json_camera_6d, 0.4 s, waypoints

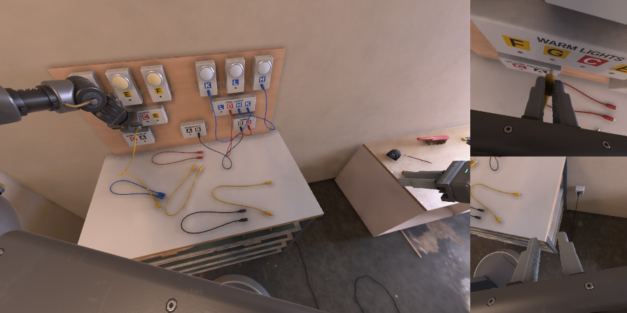R 474 62 486, -38 8 92, 81 -45 37, 25. L -433 -128 773, -13 10 99, 98 -17 14, 11. Base. Head 12 50. Camera 745, 0 -64 -77
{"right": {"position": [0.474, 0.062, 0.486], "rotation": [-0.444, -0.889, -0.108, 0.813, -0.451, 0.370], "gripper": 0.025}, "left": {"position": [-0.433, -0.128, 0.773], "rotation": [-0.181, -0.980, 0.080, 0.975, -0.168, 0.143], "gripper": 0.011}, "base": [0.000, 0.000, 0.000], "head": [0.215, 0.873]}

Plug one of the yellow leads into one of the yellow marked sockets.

{"right": {"position": [0.474, 0.062, 0.486], "rotation": [-0.444, -0.889, -0.108, 0.813, -0.451, 0.370], "gripper": 0.025}, "left": {"position": [-0.437, -0.136, 0.779], "rotation": [-0.180, -0.980, 0.080, 0.975, -0.168, 0.143], "gripper": 0.000}, "base": [0.000, 0.000, 0.000], "head": [0.215, 0.873]}
